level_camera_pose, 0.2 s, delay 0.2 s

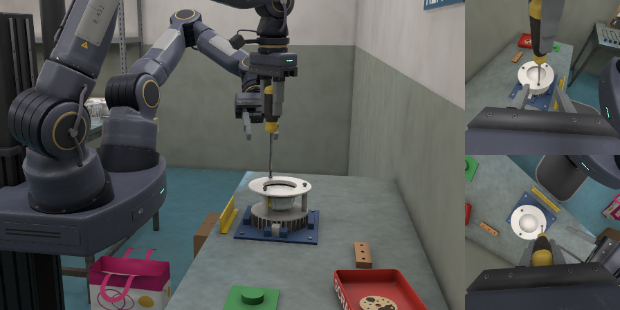R 85 165 1083, 0 100 1, -55 -1 84, 29. L 69 234 1148, 7 57 -82, -100 0 -9, 52. Base. Camera 415, 0 24 97, 100 0 0
R521541521500600501445499584029 L517558537507557418400500491052 B500500500

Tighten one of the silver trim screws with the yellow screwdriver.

R521540521500600500436500577000
